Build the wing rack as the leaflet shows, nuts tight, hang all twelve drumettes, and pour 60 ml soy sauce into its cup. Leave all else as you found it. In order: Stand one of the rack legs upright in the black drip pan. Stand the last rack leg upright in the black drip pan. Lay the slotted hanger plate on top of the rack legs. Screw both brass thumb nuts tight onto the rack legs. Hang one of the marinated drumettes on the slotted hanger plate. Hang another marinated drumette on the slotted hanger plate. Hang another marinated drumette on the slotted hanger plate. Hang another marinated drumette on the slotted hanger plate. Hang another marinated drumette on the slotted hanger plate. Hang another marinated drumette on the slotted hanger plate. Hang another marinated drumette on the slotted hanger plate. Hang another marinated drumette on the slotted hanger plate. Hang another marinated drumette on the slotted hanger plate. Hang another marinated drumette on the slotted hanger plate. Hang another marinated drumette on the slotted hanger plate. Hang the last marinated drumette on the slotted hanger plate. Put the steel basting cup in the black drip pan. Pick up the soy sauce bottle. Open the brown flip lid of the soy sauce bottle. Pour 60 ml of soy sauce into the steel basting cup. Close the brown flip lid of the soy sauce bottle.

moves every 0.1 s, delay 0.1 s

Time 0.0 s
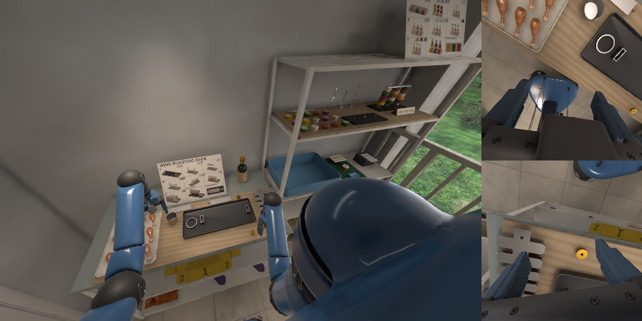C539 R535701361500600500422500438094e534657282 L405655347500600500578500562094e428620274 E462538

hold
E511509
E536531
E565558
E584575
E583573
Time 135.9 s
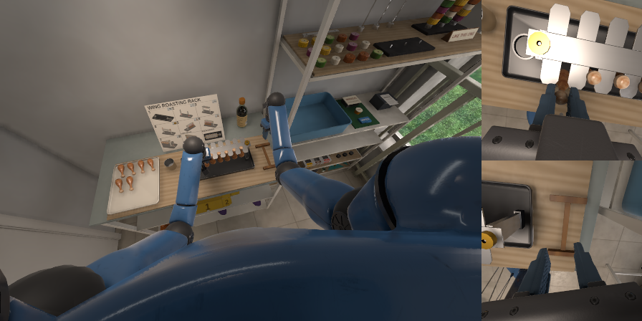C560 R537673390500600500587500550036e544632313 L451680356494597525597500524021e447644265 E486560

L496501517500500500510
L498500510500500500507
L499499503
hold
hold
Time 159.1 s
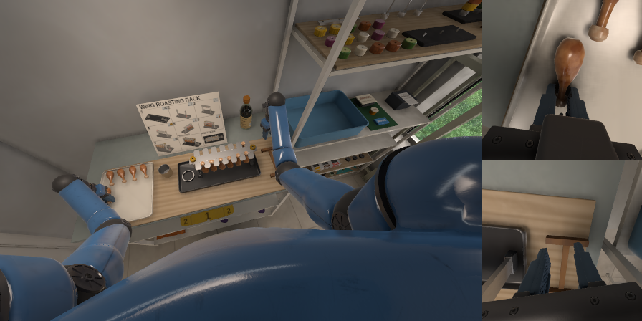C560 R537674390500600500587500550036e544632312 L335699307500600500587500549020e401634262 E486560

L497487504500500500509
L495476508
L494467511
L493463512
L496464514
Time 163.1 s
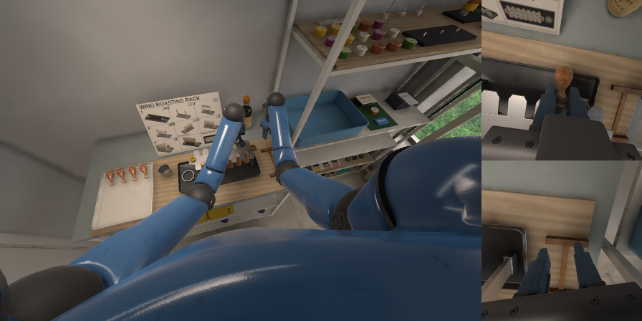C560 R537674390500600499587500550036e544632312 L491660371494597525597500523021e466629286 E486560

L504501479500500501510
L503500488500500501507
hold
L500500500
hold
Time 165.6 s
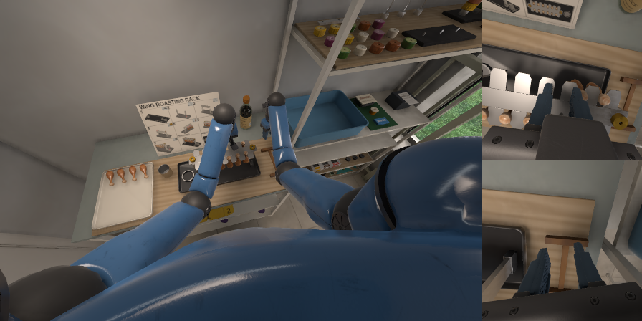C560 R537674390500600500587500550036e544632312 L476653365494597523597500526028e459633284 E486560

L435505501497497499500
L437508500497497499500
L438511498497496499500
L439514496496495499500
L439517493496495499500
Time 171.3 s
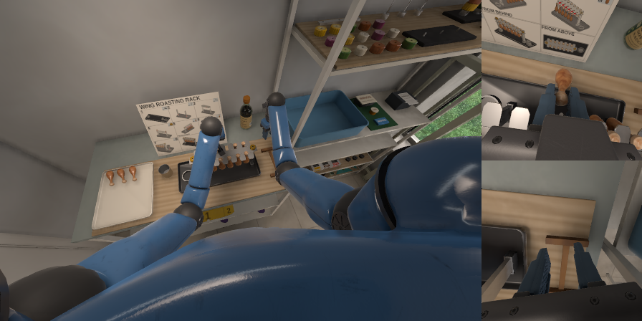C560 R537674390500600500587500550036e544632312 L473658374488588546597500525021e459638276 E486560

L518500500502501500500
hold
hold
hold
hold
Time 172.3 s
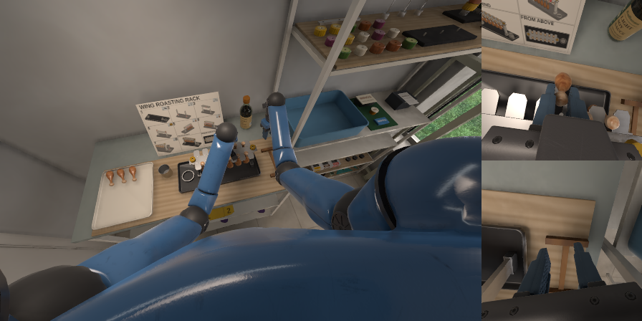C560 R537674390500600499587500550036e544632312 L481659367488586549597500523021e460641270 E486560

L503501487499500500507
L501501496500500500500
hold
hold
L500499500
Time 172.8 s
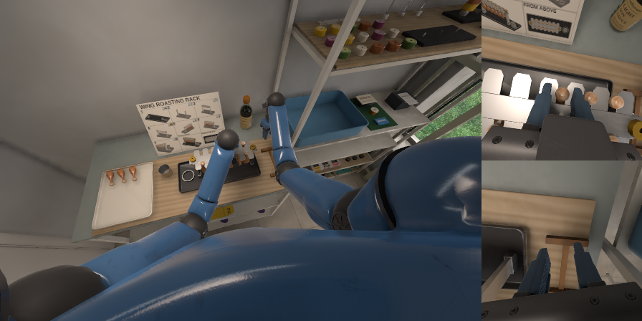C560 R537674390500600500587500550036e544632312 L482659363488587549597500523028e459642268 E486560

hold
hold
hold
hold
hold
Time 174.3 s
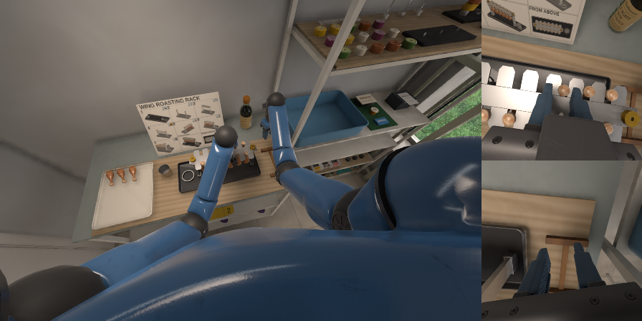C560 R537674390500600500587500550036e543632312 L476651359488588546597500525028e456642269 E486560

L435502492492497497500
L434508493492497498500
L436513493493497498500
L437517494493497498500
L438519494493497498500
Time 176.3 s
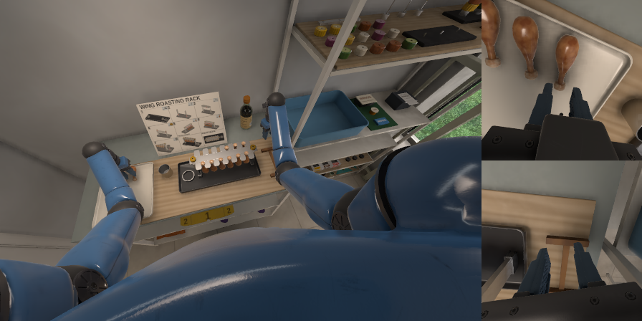C560 R538674390500600500587500550036e544632312 L357689337501600500590500543028e408630276 E486560

hold
L500502500
L500513500
L499523500
L500524499
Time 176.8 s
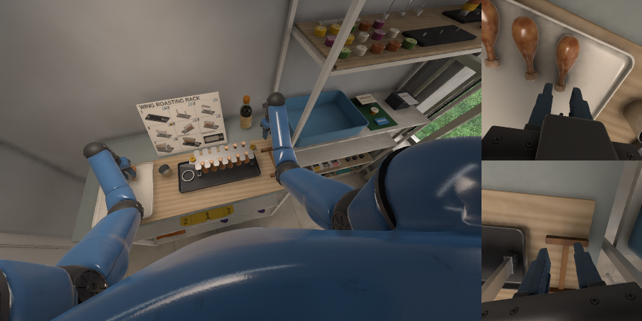C560 R537674390500600500587500550036e544632312 L357693338500600500591500543028e408630276 E486560

L500518500
L500510500
hold
hold
L500499499501500500490
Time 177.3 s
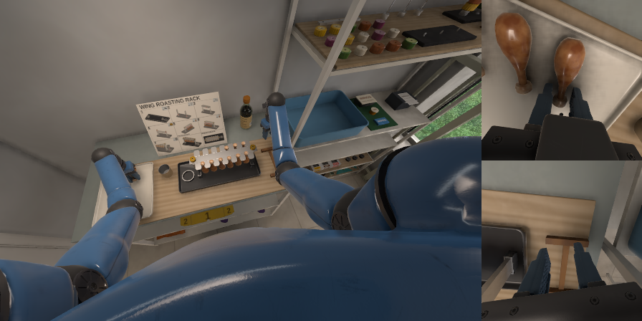C560 R537674390500600500587500550036e544632312 L357699337500600500591500543028e407630277 E486560

hold
hold
hold
hold
hold
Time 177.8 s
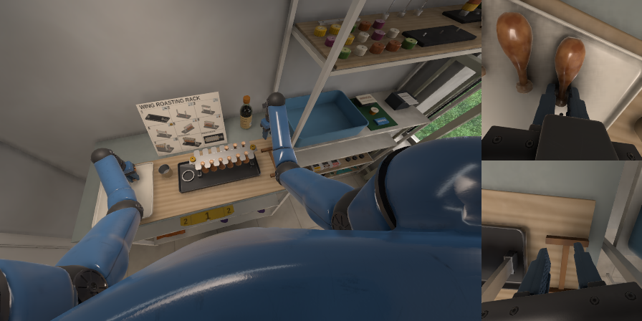C560 R537674390500600500587500550036e544632312 L357699337500600500591500543020e407630276 E486560

L500500500500500500497
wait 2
L500495502500500500496
L498488505500500500509
L496476509
L495467511
L494463513
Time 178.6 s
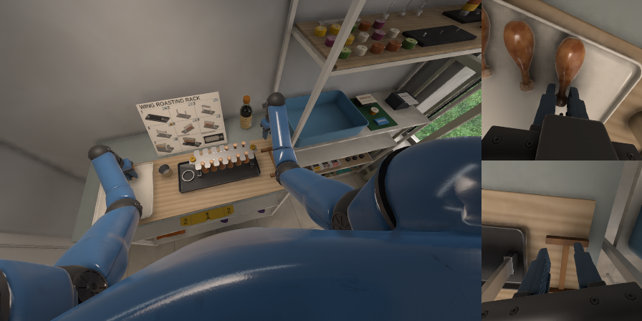C560 R537674390500600500587500550036e544632312 L356692340500600501590500543020e406628279 E486560

L497463514
L511463521503501501500
L529464527506502503509
L544468530507503503500
L553472531508503503500
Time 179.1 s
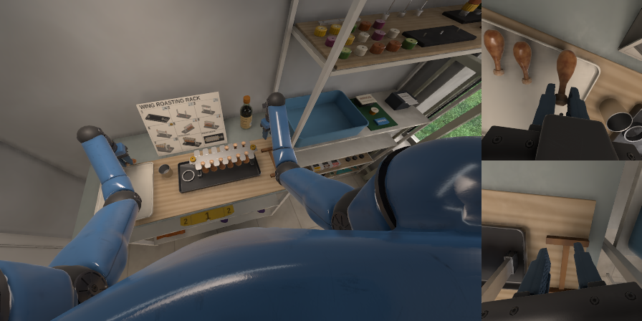C560 R538674390501600500587500550036e544632312 L363672351497600506591500541021e411627283 E486560

L559479529508503503500
L562485525508504502500
L564490522508504502500
L565492519508503502500
L566494515508503502500
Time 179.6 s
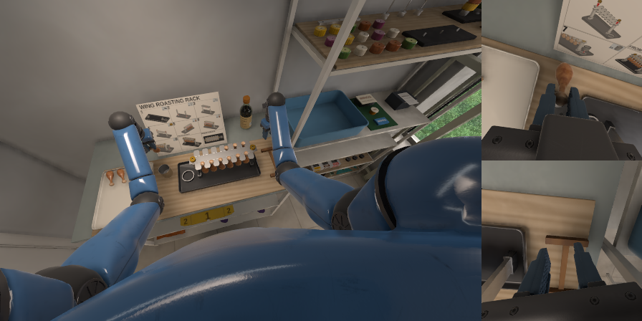C560 R537674390500600500587500550036e544632312 L396663366493597522594499535021e428634282 E486560

L568495512507503502500
L568496510507503502500
L569497508508503502500
L568497505508503502500
L568496503507504503500
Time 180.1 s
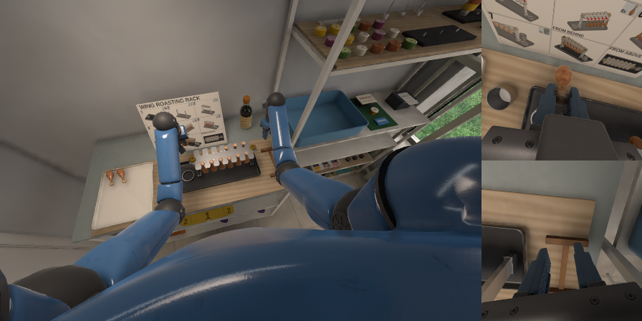C560 R537674390500600500587500550036e544632312 L434660371490593536596499529021e444639277 E486560

L568496501507504503500
L566496499508503502500
L552497498506502501500
L535499498504502501500
L518500499
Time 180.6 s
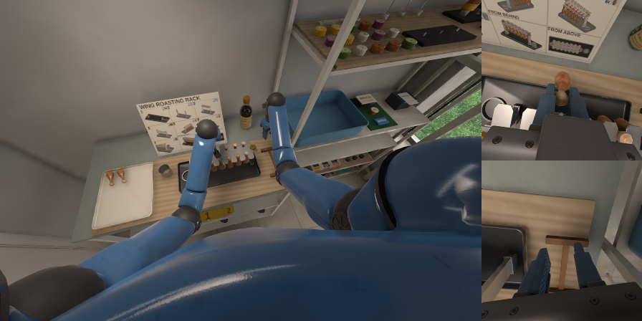C560 R537674390500600500587500550036e544632312 L466659372488587548597500524021e455640273 E486560

hold
hold
hold
hold
hold
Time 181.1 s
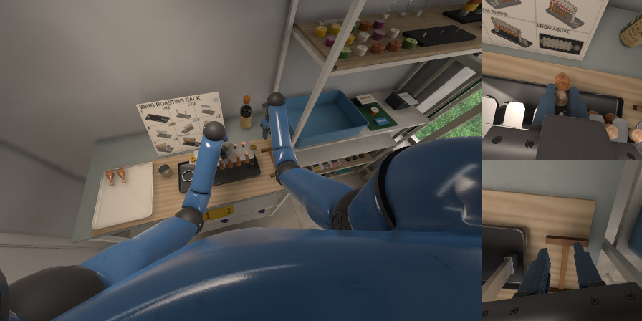C560 R537674390500600500587500550036e544632312 L470659371488587548597500523021e456640273 E486560

L502499488
L504500476
L505500473
L504500478500500500510
L503501487500500500507
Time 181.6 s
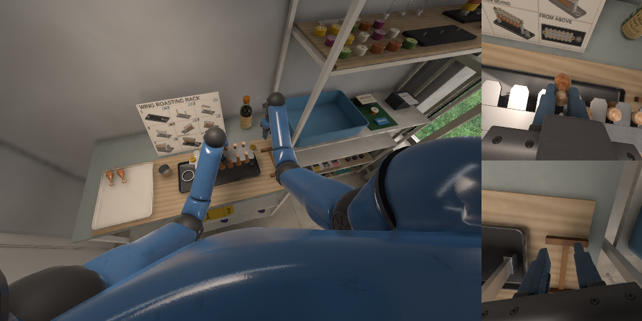C560 R537674390500600500587500550036e544632312 L471659362488586549597500523021e455644265 E486560

hold
hold
hold
hold
hold
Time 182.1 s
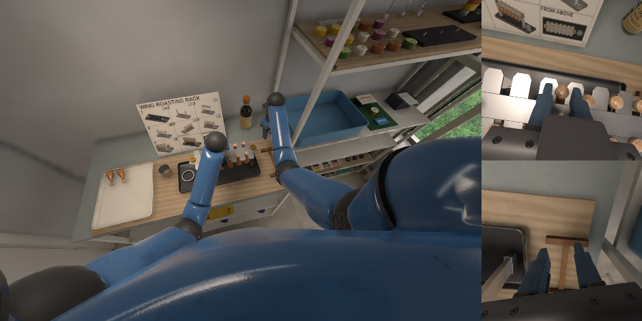C560 R537674390500600500587500550036e544632312 L472659360488587549597500523028e455644264 E486560

hold
hold
hold
hold
hold
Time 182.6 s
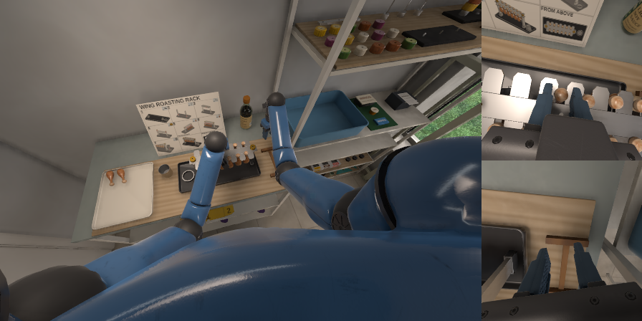C560 R537674390500600500587500550036e544632312 L472659360488587549597500523028e455644264 E486560

L501494497
L501488495
L501485494
L498485494
L478487493497498498500
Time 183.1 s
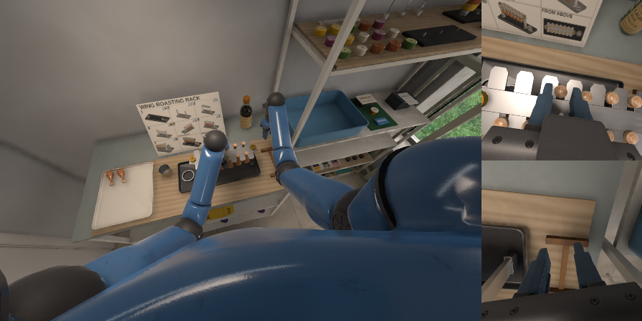C560 R537674390500600500587500550036e544632312 L472653358488586549597500523028e455644265 E486560

L454491492494495497500
L439498492492494497500
L435506492492494497500
L434513492492494497500
L436517493492495497500
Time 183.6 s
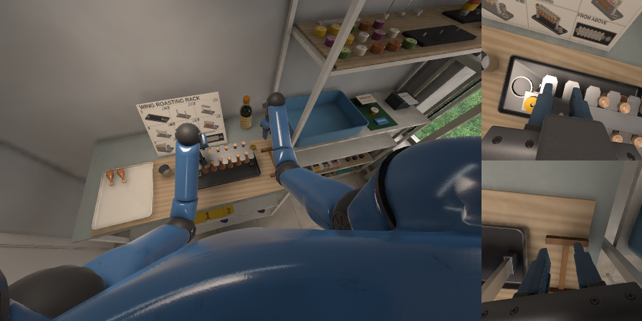C560 R537674390500600500587500550036e544632312 L441654354490593536594498533028e445644266 E486560

L437520493493495497500
L437522493493495497500
L438523492493495498500
L438524492493495498500
L438524491494495498500
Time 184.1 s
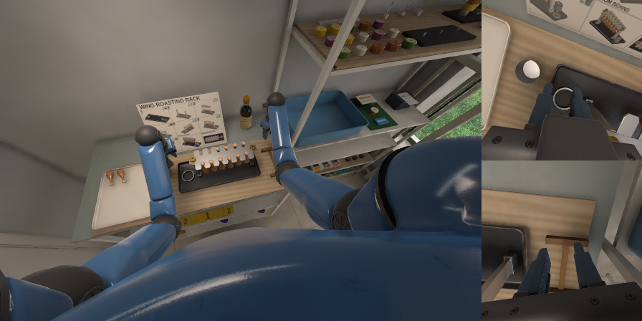C560 R537674390500600500587500550036e544632312 L409665350492597523591498541028e432642268 E486560

L438524490494495498500
L439523488494495498500
L439522487494495498500
L439521485494495498500
L438520484494495498500
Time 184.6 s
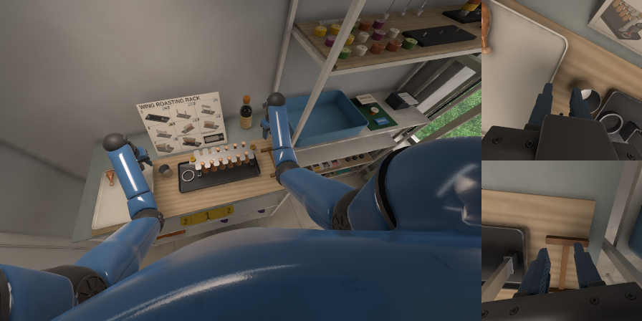C560 R537674390500600500587500550036e544632312 L372680343497600509586498550028e417637272 E486560

L438520482494496498500
L441518482495496499500
L454513485496497499500
L469508489497498500500
L485503495
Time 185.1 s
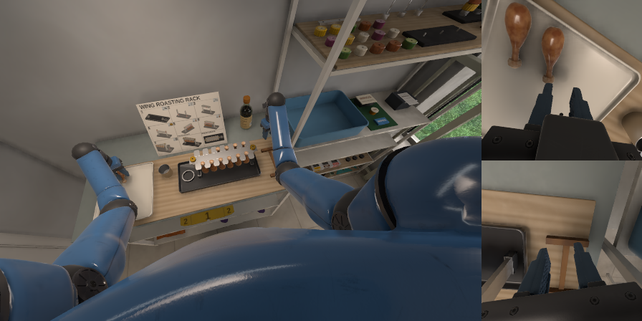C560 R538674390500600500587500550036e544632312 L346688335501600501583499556028e401626277 E486560

hold
hold
L501500500
L500502500
L500513501
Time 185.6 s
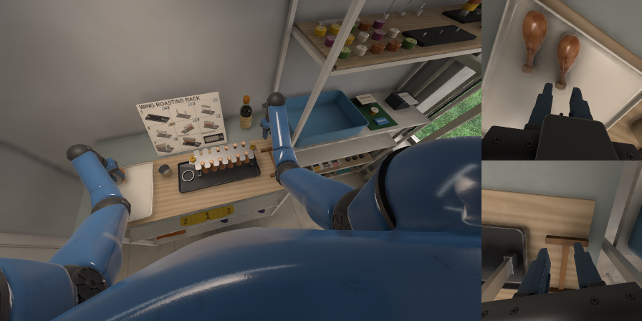C560 R537674390500600500587500550036e544632312 L344689334500600500583500556028e400625277 E486560

L500523501
L500524501
L500518500
L500510500
hold
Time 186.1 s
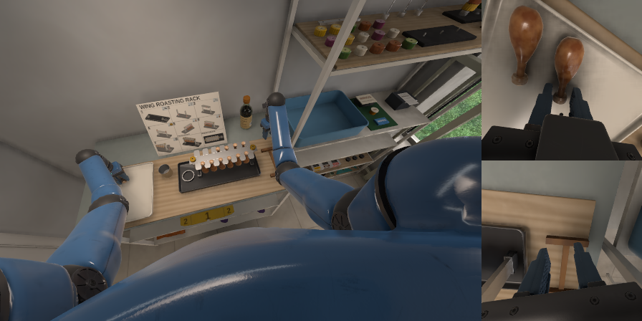C560 R537674390500600500587500550036e544632312 L344699335500600500583500556028e399623279 E486560

hold
L500499500500499500490
hold
hold
L501500499
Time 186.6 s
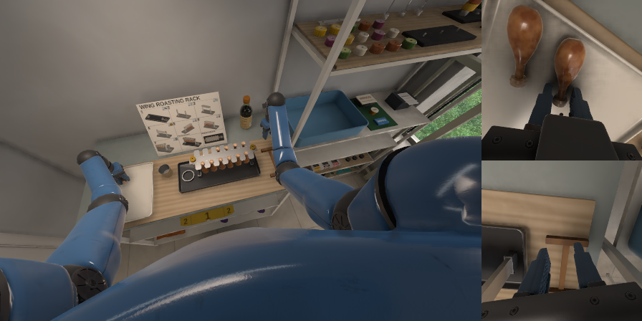C560 R537674390500600500587500550036e544632312 L344699335499600500582500557021e398623279 E486560

hold
hold
L500500500500500500497
hold
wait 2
L499495502500500499496
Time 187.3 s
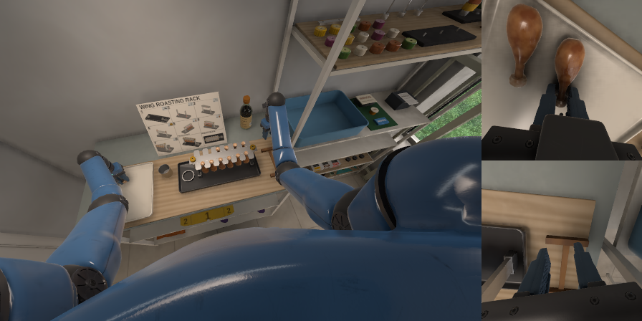C560 R537674390500600500587500550036e544632312 L344699335499600500582500557020e399623279 E486560

L497487504500500500509
L494476507
L493468510
L492463512
L496463513500501500500
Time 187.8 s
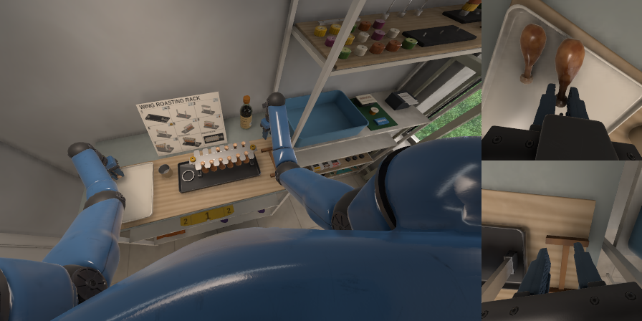C560 R537674390500600500587500550036e544632312 L341686339499600500582500557021e396619282 E486560

L514467519502502500509
L535470526504503502500
L550473528506505503500
L558474527507505503500
L563478524507505502500
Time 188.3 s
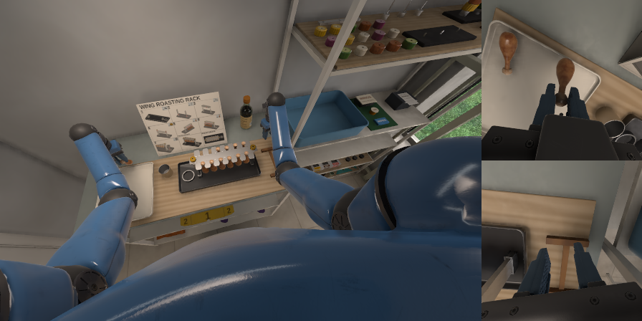C560 R537674390500600500587500550036e544632312 L360669352496600509586499551021e408626283 E486560

L565482521507506503500
L566486518508506503500
L567489516508506503500
L568491514508506503500
L569492513508506503500
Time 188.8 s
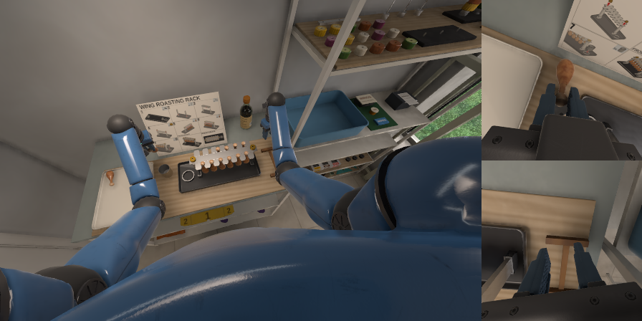C560 R537674390500600500587500550036e544632312 L396662362491597524591498541021e427636279 E486560

L569493512508506503500
L568495511508506503500
L569496510508507503500
L569497509508507503500
L569498506508506503500
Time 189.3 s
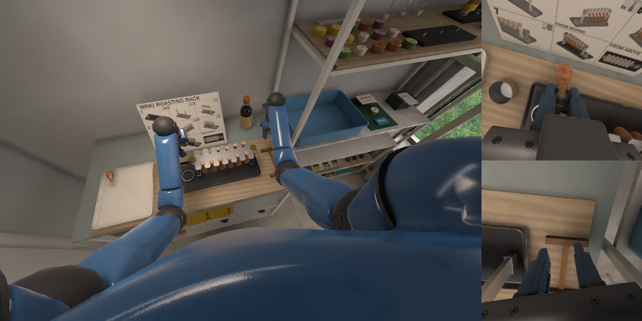C560 R537674390500600500587500550036e544632312 L434659368489591539595499530021e443641273 E486560

L567498504508505503500
L554499502506504502500
L536500500504503501500
L518500500502502500500
hold
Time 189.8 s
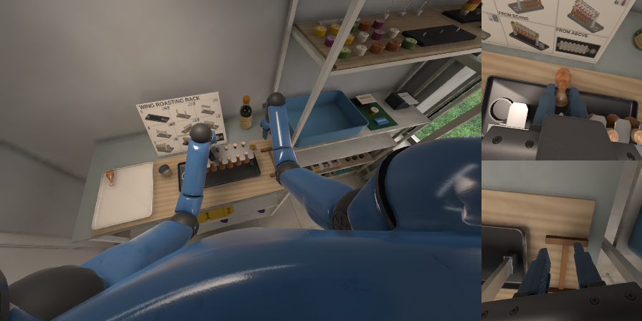C560 R537674390500600500587500550036e544632312 L459659369488587549597500523021e451642270 E486560

hold
hold
hold
hold
L502500488
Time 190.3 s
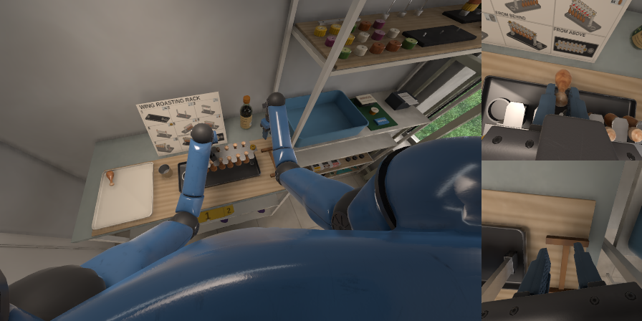C560 R537674390500600500587500550036e544632312 L459659369489587549597500523021e451642270 E486560

L503500477
L504501474
L505501478500500500510
L503501487500500500507
L501500496
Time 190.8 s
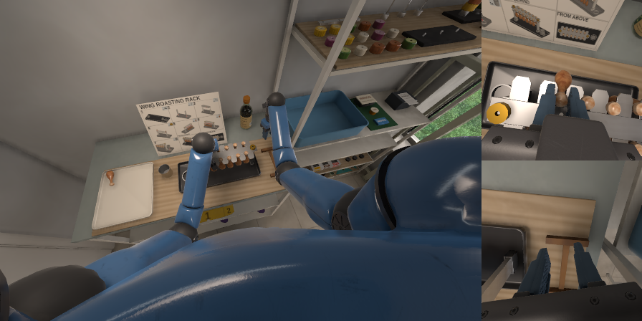C560 R537674390500600500587500550036e544632313 L461659358489586549597500523031e451646261 E486560

hold
hold
hold
hold
hold
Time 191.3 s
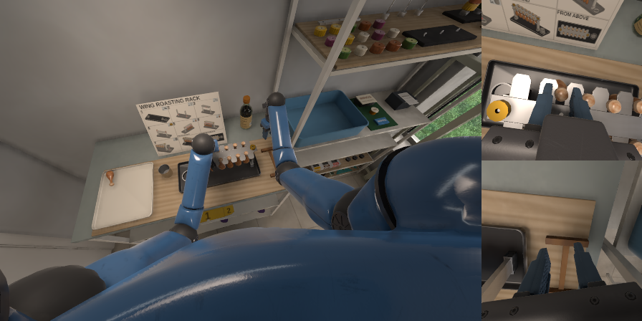C560 R537674390500600500587500550036e544632312 L461659358489587549597500523028e451645261 E486560

hold
hold
hold
hold
hold
